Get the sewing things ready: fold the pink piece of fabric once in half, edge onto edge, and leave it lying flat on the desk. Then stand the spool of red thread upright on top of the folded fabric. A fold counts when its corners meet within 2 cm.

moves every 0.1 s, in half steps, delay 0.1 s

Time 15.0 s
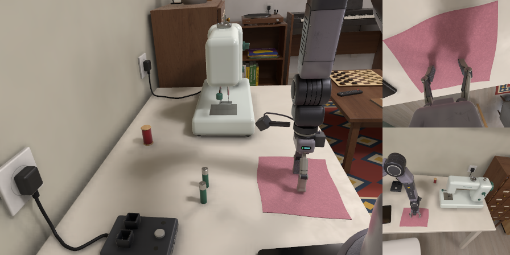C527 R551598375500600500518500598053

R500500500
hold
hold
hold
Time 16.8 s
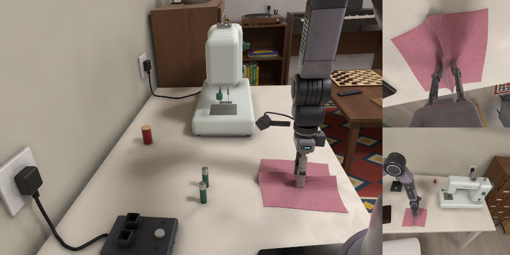C527 R551597375500600501518499598017

R500504500500500500493
R500506500500500500495
hold
hold
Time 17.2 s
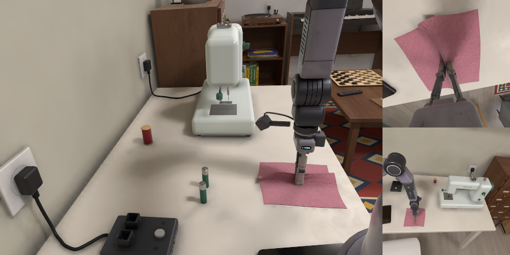C527 R551597375500600501518499598002

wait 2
R497464480498500500500
R493424463
R491404459498498500500
R492408467
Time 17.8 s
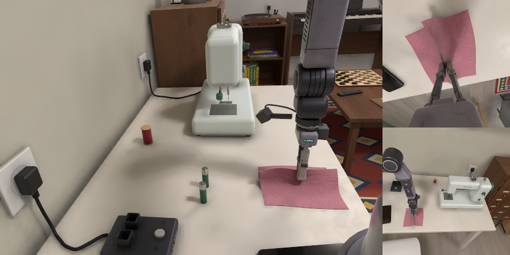C527 R550589371500600500518500598002

R503442516
R512484571
R517520597494502501500
R517544597488502502500
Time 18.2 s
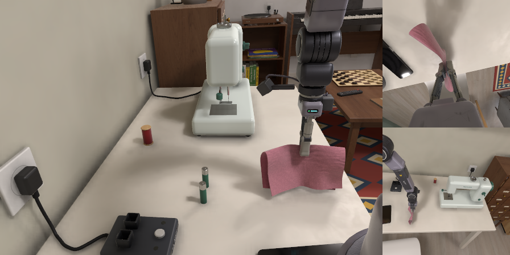C527 R551577377500600499518501598002

R517558588482500503500
R516564578476500504500
R512558569472500505500
R511546561472500505500
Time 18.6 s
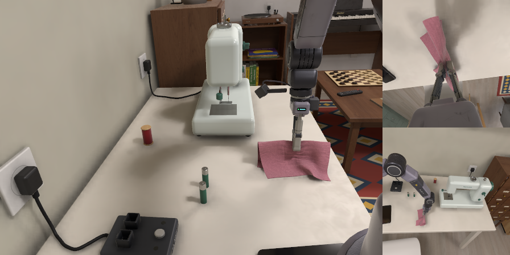C527 R554588394497599486518514597002

R510528555478500504500
R508514545484500503500
R505504528
R502500510498500500500
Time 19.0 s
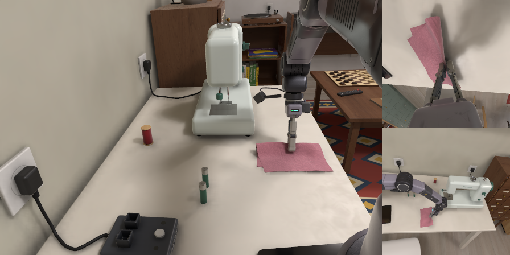C527 R556595405494595469517531593002

hold
hold
R501496506500500498513
R502492510502500498529
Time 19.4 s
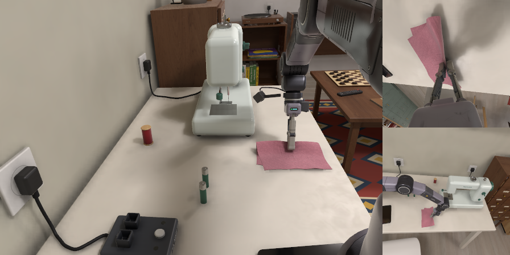C527 R556595406494595468517533593002

R502490514508500499500
R503490518514500498536
R504484524520500497500
R505474528526500496533
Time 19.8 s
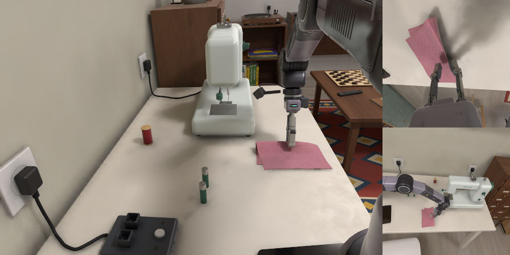C527 R557594409496596473517527595026

R504452524528500495500
R496440513526500496494
R462462490518500497500
R429498468506500499460
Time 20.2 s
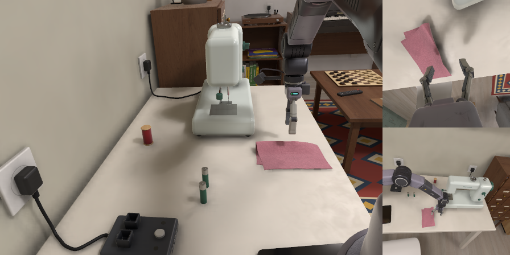C527 R557584414499600492518508598059

R422524461500500500460
R431536467500500500467
R459536485
R485534505
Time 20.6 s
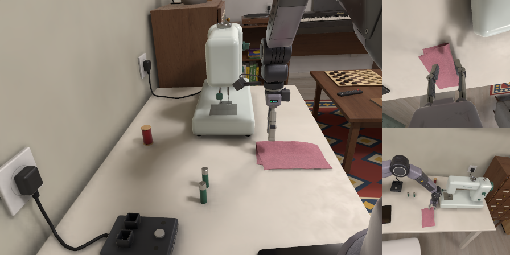C527 R542587407500600495518505598030

R500530520
R503528530
R504522526
R505516517
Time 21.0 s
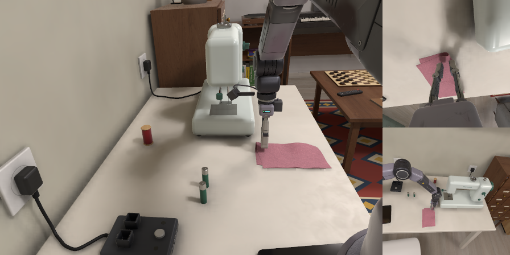C527 R540594410500600495518505598014

R504510510
hold
R500492500
R498476500
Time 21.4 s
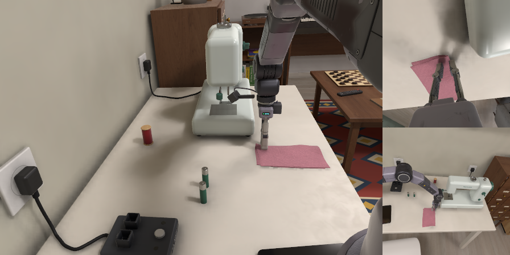C527 R541596413500600495518505598014

R495450497
R490430492500500500516
R481424483
R474432476
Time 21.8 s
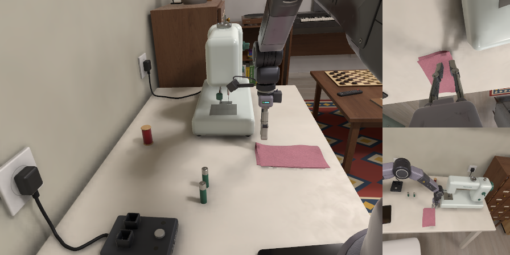C527 R540585412500600495518505598015

R476456480
R488480490
hold
R500498500
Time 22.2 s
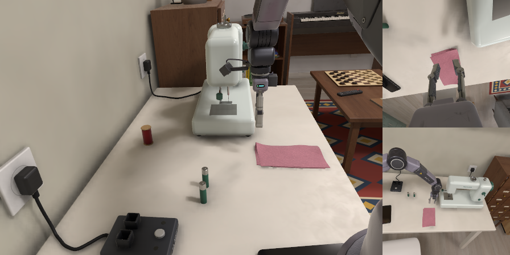C527 R536576408500600495518505598030

R500500500
hold
R493498497500502500509
R458482489504512499500
R418468482506524499518
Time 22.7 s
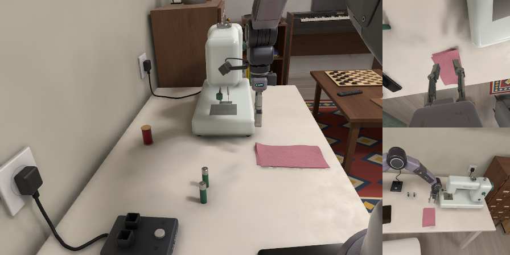C527 R532575407500600496522504597035

R401470477506528499500
R396476475508528499515
R395484482508528501500
R390490489511528504510
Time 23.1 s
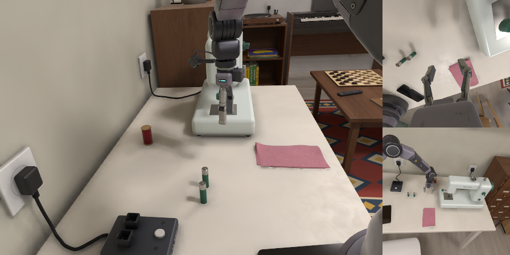C527 R512569403500600501540499592055

R389496495511530506500
R391500501512530508500
R391506513514532512500
R397512528517534515500
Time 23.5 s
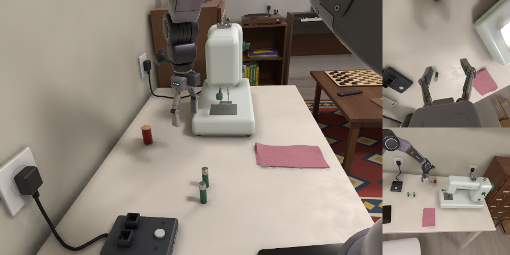C527 R488569403496599511559494580062

R409520548518538519500
R422528566518542521500
R438534574518542523500
R454534573516538524500
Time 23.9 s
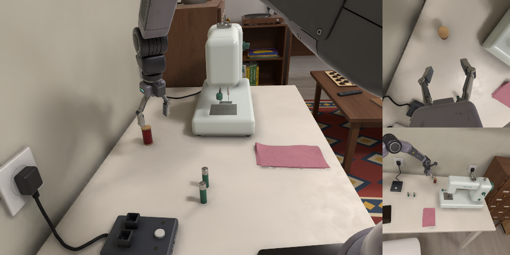C527 R469574414488596526581495558062

R474524551511526516500
R488512526506514509500
R496504511503506504500
hold
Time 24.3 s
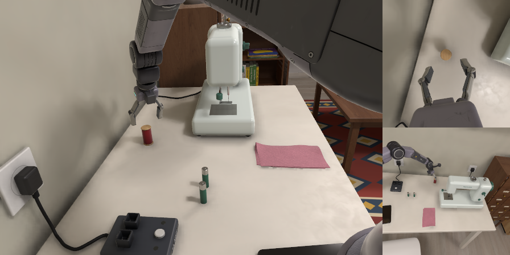C527 R463578423483592535590500544062

hold
R502500500
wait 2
R499518506
R496538513
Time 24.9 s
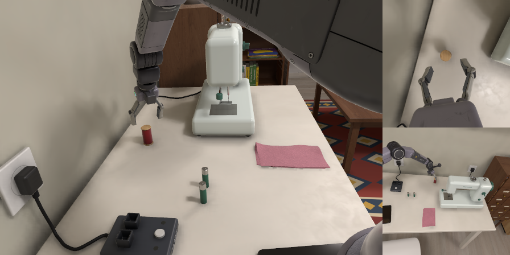C527 R464579424483592535590500543062

R493552517
R489554520
R491548518500502498500
R493536516
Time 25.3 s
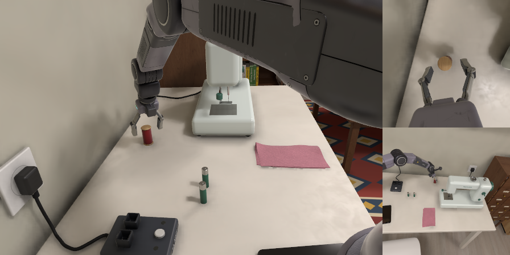C527 R462589428483592535590500543062

R495520509
hold
hold
hold
R500500500500500500460
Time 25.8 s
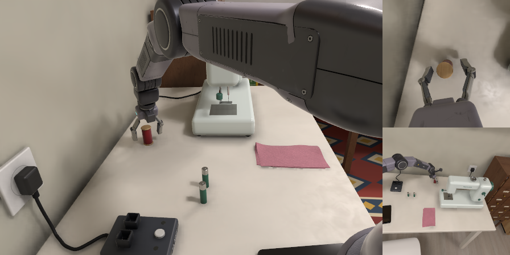C527 R461593429484592535590500543062

R500500500500500500460
R500500500500500500460
R500500500500500500460
R500500500500500500460
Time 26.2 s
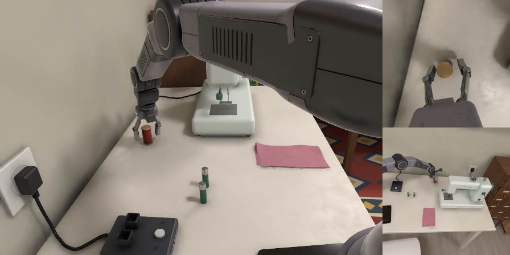C527 R461593429484592535590500543045

R500500500500500500460
hold
hold
hold
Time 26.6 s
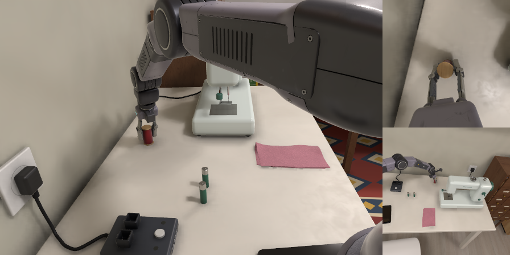C527 R461593429484592535590500543028

hold
R501482496
R506448489
R517426483
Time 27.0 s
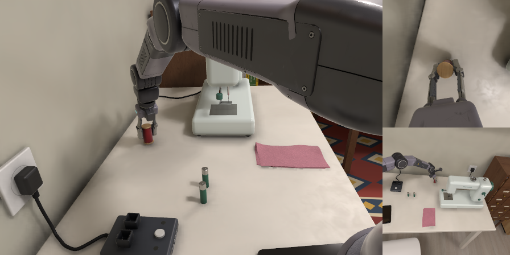C527 R462590429484592535590500543028

R534424476
R558442470
R585466463500498500500
R605486459
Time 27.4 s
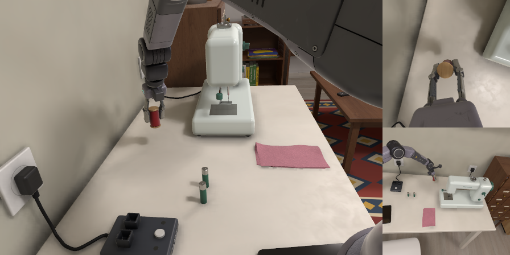C527 R471576423484592535590500543028

R610494458
R611496460498500500500
R611496462
R610500467500500502500
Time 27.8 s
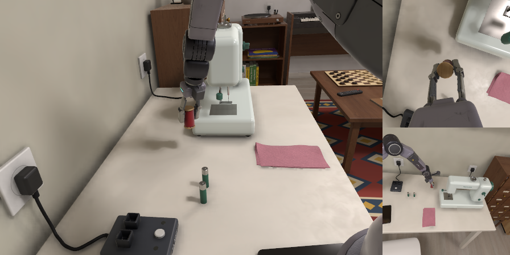C527 R496574414483592535590500543028

R613500470
R615500472
R613504474
R614504478
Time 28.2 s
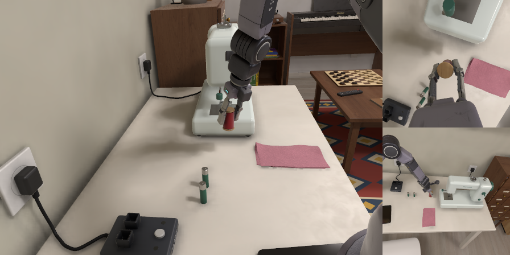C527 R521574407484592535591500542028

R616504480502498500500
R612512480
R602522482
R579538486
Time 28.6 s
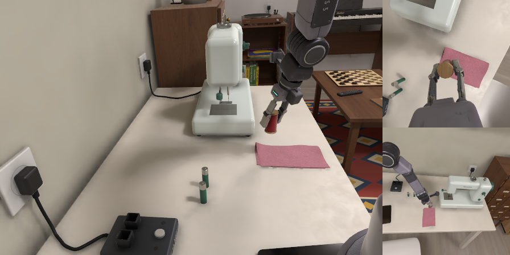C527 R546576402483592535590500543028

R546552494
R516556499
R504550501
R500540502
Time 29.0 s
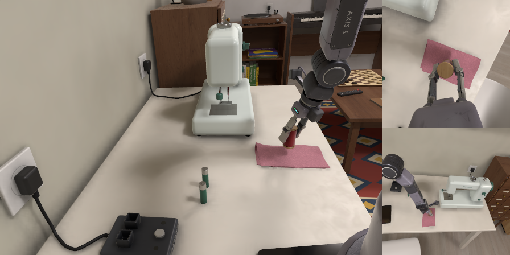C527 R554587401483592535590500543028

R500526502
R500516500
R498512500
R498506500
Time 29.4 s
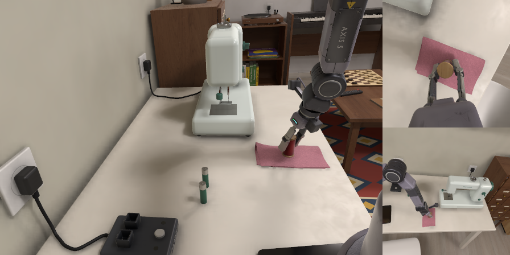C527 R554593401484592535590500543028

hold
hold
hold
hold
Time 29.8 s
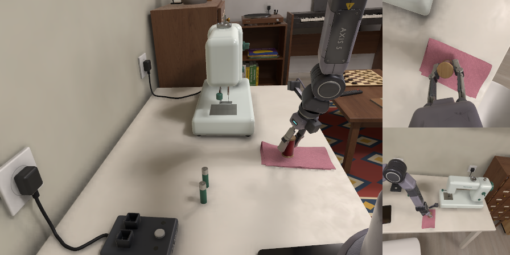C527 R554593401483592535590500543028

hold
hold
hold
hold
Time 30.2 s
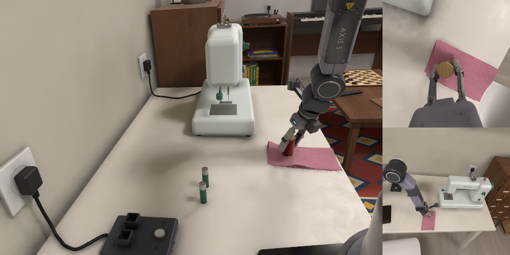C527 R554593401483592535590500543028

hold
hold
hold
hold
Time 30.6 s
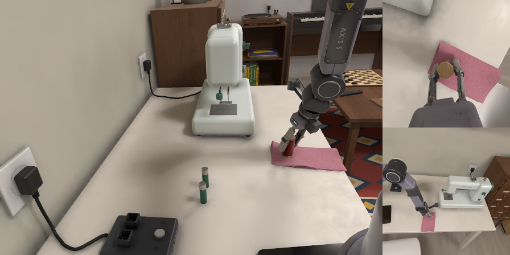C527 R554593401483592535590500543028

hold
hold
hold
hold
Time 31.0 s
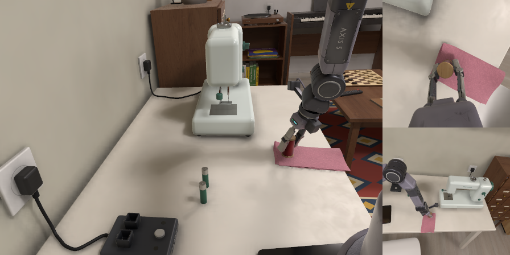C527 R554593401483592535590500543028

hold
hold
hold
hold
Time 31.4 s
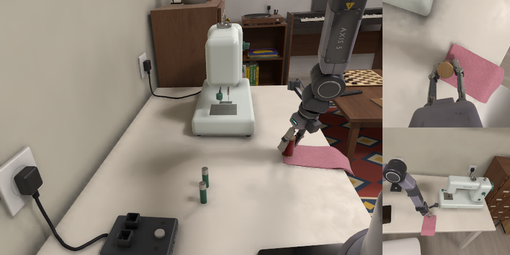C527 R554593401483592535590500543028

hold
hold
hold
hold
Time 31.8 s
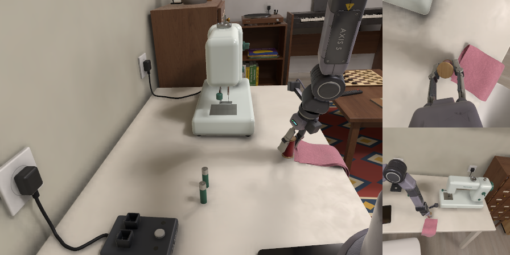C527 R554593401484592535590500543028

hold
R500498500502500500517
R500498500500500500532
R500496500
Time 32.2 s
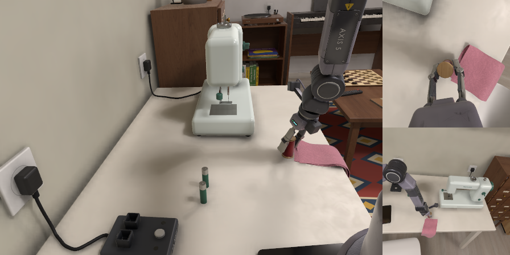C527 R554593401484592535590499543032

R500492500
R500478500
R500460500
R500440498
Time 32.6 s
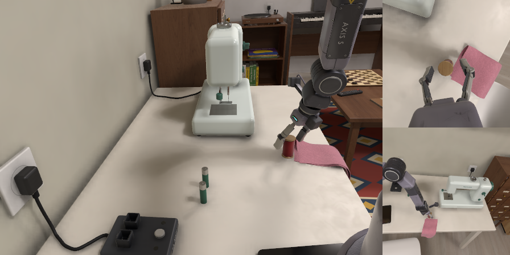C527 R554589401484592535590500543060

R500422498
R500410498
R500410498
R500444498
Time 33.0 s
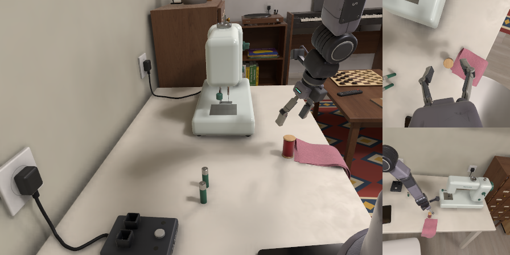C527 R554569401484592536590499543060

R502482500
R500498500
R500500500
R500502500498496498500
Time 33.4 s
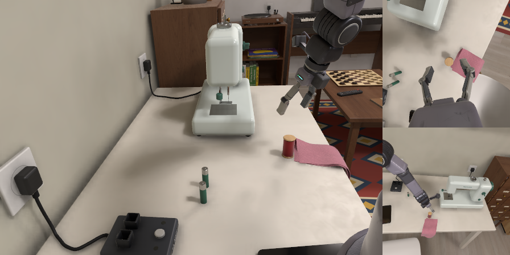C527 R554567401484592535590499543060

R500512500493480493500
R498522502489462486500
R500528502487452482500
R502528502487452482500
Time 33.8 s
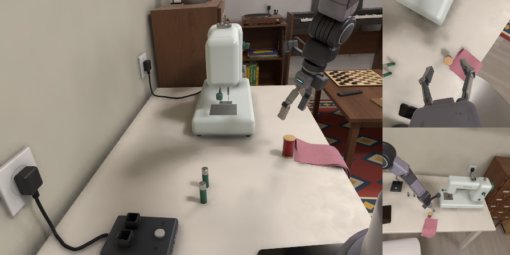C527 R554570401484595527580496560060

R502528502487452482500
R500528502487450482500
R500526502487450484500
R500526502487452484503
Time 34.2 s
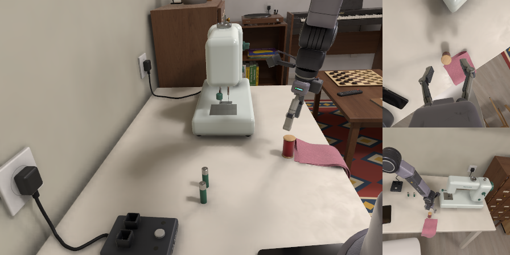C527 R554576402490599512551495586060

R500526502487452482500
R500530502487454484500
R500540502492472489500
R498550500
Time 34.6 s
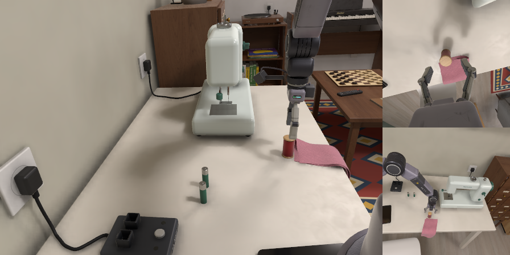C527 R554583402499600500519500598063

R498546500
R500536500
R500524500
R500516500
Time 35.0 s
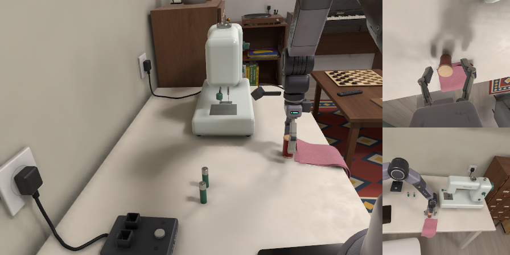C527 R554592402500600500518500598063

hold
hold
hold
R500500500500500500460
R500500500500500500460
